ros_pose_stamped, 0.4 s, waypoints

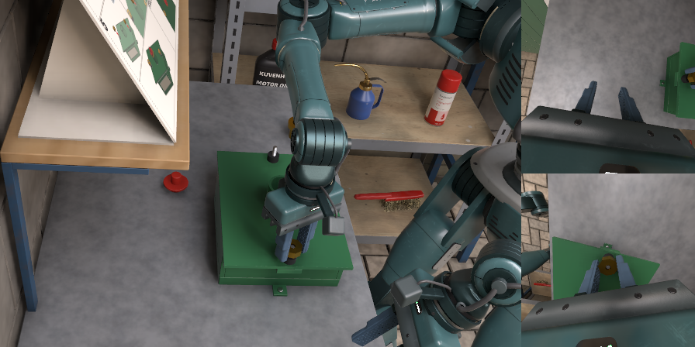R 496 -83 118, 0 1 -100, 100 0 0, 29. L 540 131 153, 45 -29 -85, -53 -85 0, 40. Base. Camera 974 374 819, -49 -58 -65, -83 55 14
right_pose: {position: {x: 0.4960, y: -0.0834, z: 0.1179}, orientation: {x: -0.706, y: -0.708, z: -0.004, w: 0.001}}
right_gripper: {position: 0.0292}
left_pose: {position: {x: 0.5402, y: 0.1307, z: 0.1534}, orientation: {x: 0.923, y: -0.266, z: 0.267, w: 0.079}}
left_gripper: {position: 0.0401}
base: {forward: 0.0000, left: 0.0000, turn_left: 0.000}

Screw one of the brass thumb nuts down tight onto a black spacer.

right_pose: {position: {x: 0.4960, y: -0.0833, z: 0.1179}, orientation: {x: -0.824, y: -0.567, z: -0.004, w: 0.000}}
right_gripper: {position: 0.0244}
